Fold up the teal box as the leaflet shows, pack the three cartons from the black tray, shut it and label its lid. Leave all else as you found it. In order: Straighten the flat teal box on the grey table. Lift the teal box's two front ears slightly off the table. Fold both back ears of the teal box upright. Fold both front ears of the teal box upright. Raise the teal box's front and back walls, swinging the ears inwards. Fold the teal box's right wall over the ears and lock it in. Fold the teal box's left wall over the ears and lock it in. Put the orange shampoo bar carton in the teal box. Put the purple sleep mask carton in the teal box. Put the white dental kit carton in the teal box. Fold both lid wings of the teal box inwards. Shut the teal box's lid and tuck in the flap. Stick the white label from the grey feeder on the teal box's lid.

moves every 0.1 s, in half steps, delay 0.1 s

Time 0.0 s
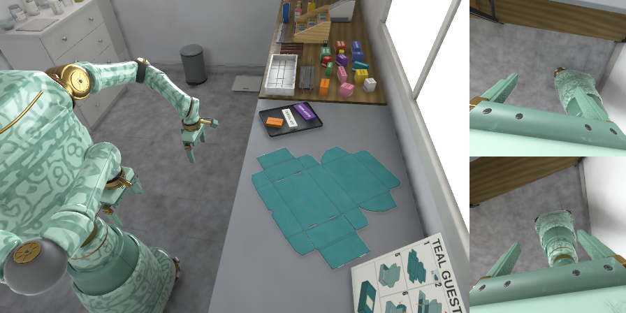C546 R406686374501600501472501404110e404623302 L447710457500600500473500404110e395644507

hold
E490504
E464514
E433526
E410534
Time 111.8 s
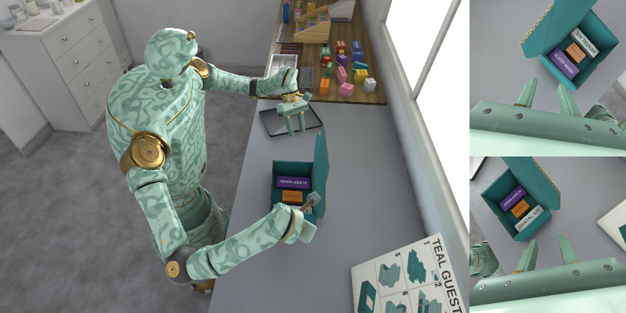C546 R534695359529582549582505443039e454683328 L547696461517585450408496462040e507691538

R546480505521452483500 L554476513467556489500e508508472
R559488510524454487500 L563488489470548494500e526496448
R556496513521464492500 L553496479477536497500e529488445
R541498512513478495500 L535498480485522497500
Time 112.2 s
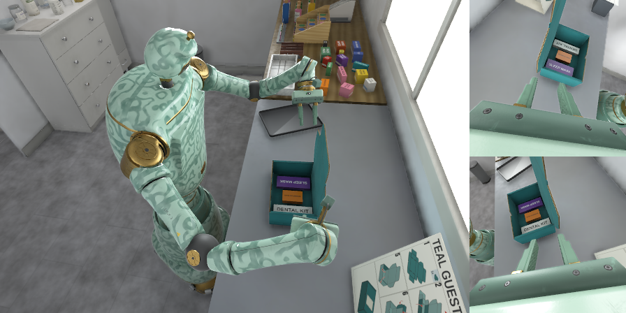C546 R543691360516569571597501477039e469679336 L559690465497570428400499503040e508693533

R520498508505490497500 L514498489491510498500
hold
L500500500
L500498500502500500500
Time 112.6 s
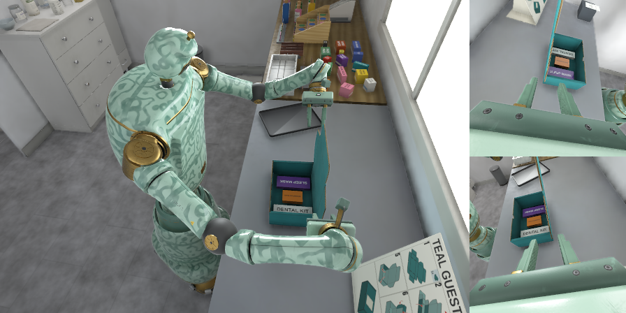C546 R549691362509564576599500488039e477674342 L563690462490564424401500514040e511691528

R500498500500500500500
hold
L498500500
hold
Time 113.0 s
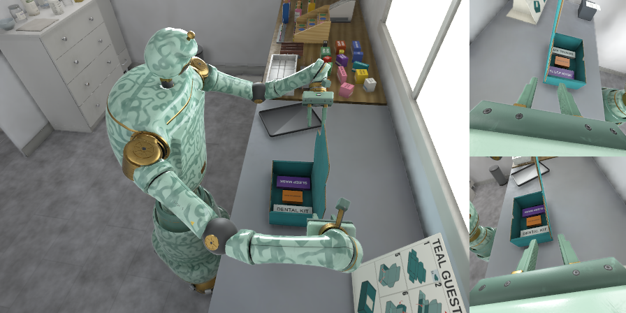C546 R549691362509564576599500488039e477674342 L563690462490565424401500514040e511691528

hold
R500510508500502500497 L498508490500498500497
R504522518 L497520476500498500489
R505534532500502500493 L496532460500498500500
R507538542500502500488 L496538454500498500495
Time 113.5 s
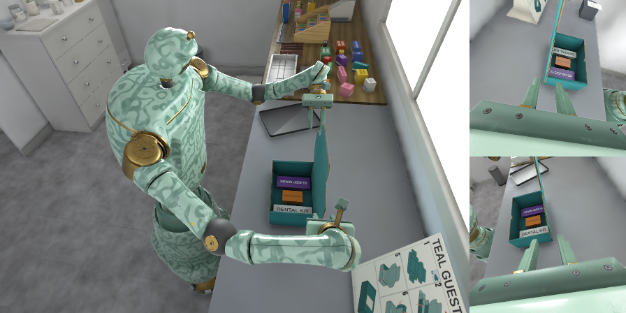C546 R550693364510564576599500487036e477676342 L563693460490564424401500513029e511693526

R504534540 L495534458
R502522530500500500476 L496524470500500500476
R501510514 L495512485
hold
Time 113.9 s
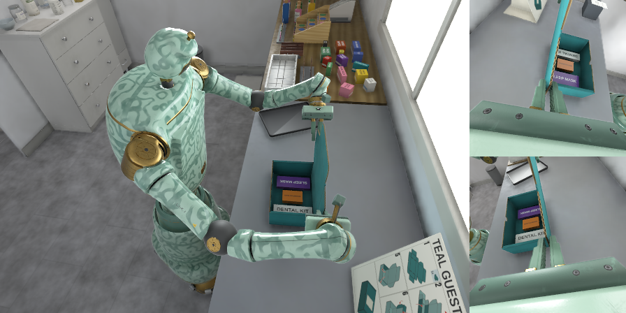C546 R551700371510564576599500486002e477682345 L563700451491565424401500512002e509697520

R501506506 L499506494
hold
hold
L499506494500498500500
R499506506500506500500 L496506493500492502500
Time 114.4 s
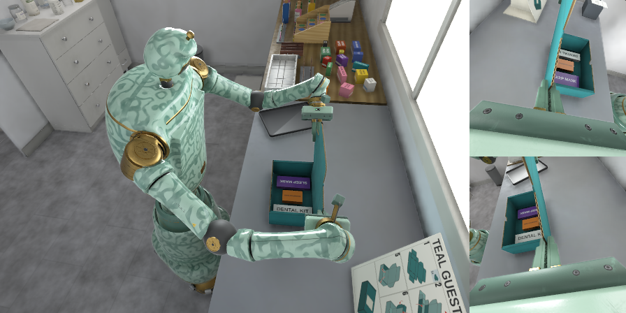C546 R551700371511564576599500486002e477682345 L562700451491565424401500512002e509697520

R495506507500516500500 L492506493500482502500
R489506508500532500500 L486508493500468500500e466540505
R484506512500544500500e433566483 L482508492500456500500e454552504
R481506514502556500500e422572488 L477508488500444500500e447556503
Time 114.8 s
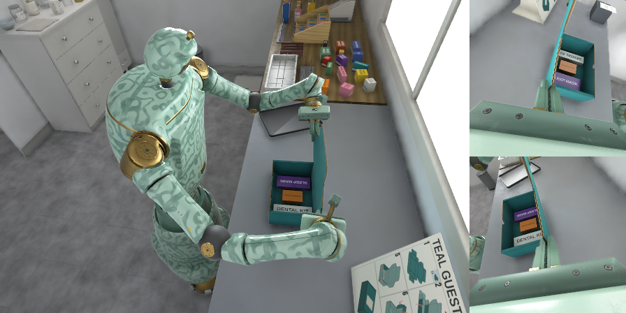C546 R550700372520564574596500473002e471687343 L561700452501564424400500499002e505701522

R479508517502562498500e417570493 L475510487500438498500e442556496
R477508519503562495500e419564503 L472510483499438496500e441554482
R477510519503562493500e427560513 L474512481497438495500e442550467
R480510521503564493500e438558525 L475512479497436495500e441546451
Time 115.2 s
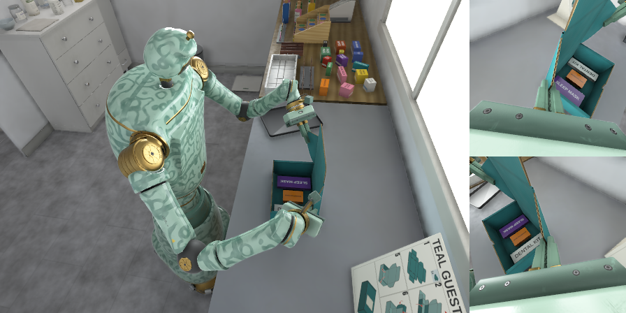C546 R545700374553563557575497434002e454702341 L556700451537563431411503455002e493713521

R482512522505564495500e453556540 L479514478495436495500e439542435
R485512524507562492500e466556560 L481514477492438493500
R487514523508562490500e472560581 L481516479490438492500
R490514521510562488500 L484516481490440492500
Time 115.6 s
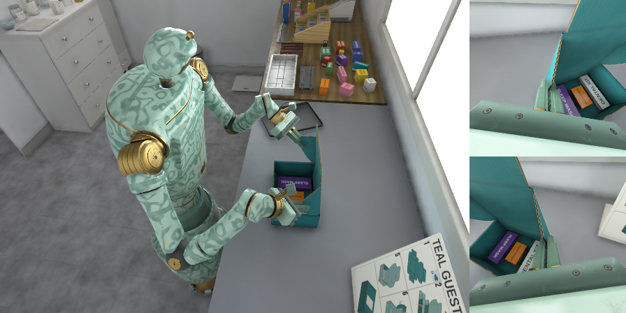C546 R541701379579556526535494407002e442714350 L551700447570556455443506418002e479722509

R492516518511560485500 L484518483488444490500e452512447
R493516516510554481500 L486518484487450486500e462508463
R490516512510546479500 L487520488486456482500e466506476
R487516505507530476500 L487520497488470480500
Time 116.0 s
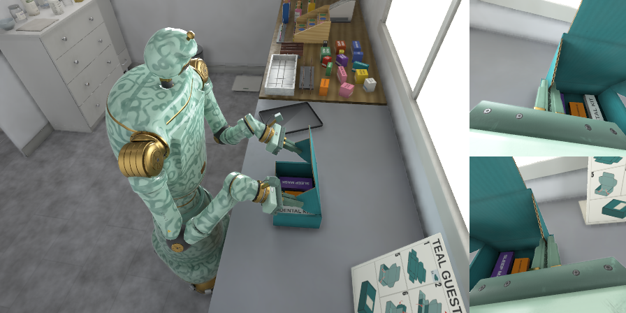C546 R538704384590543493493498400002e435726372 L547703443589543484481502402002e469726498

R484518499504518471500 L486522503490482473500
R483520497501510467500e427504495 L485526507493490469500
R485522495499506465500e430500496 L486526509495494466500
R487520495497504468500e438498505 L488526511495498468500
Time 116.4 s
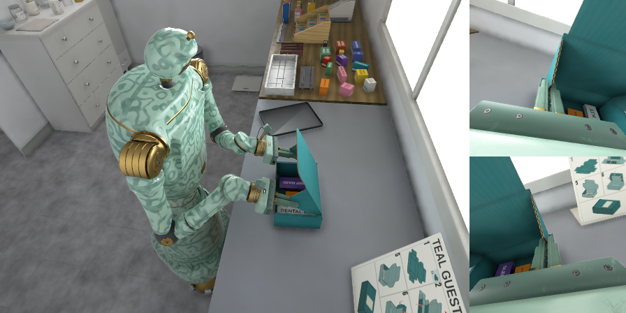C546 R535707385596523482480504402003e422728376 L544706441597524493494496400003e465727503

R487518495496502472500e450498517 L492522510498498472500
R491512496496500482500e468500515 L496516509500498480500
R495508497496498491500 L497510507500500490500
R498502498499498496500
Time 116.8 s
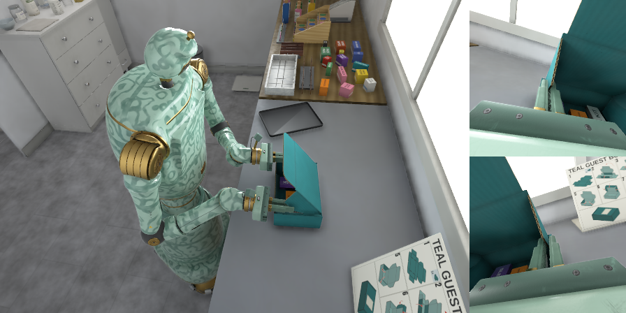C546 R533711385598503482482504402009e412728378 L541710442600503492492496400002e465727513

R498502498
hold
hold
L500500500500500500500
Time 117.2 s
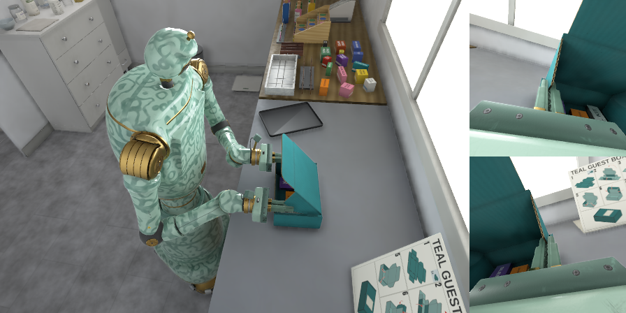C546 R533712386599501484484503401003e411728377 L541711442599502490490497401002e465727514

hold
hold
hold
L501500504498498500520
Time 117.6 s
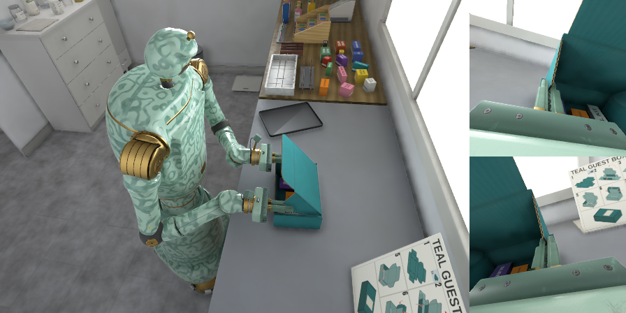C546 R533712386599502484484502401002e411728377 L541711441599502489489498401002e465727514

hold
hold
hold
hold
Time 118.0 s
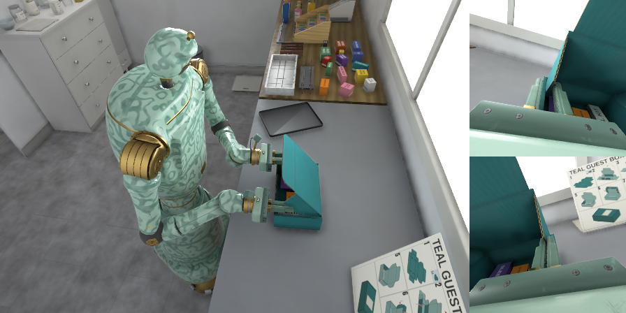C546 R533711385598502483483503402002e411728377 L541711442599502490490497401022e465727514

L491500504498496500500
L477500509
L460498515500500500500
L445498520502506502509
